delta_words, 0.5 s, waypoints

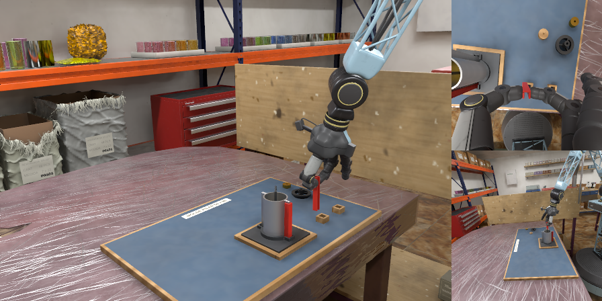R 228 394 987, -18 95 25, 69 -6 72, 7, tips 0 -17 157, 30 109 168, 0 13 159, -30 109 169. Base. Camera 523, -1 29 96, 100 3 0

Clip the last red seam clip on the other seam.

R left 117 up 20 near 13 tipnear 2 ccw 7 tipright 1 close 7t500512494i500486508m500479488r500489506 B500500500
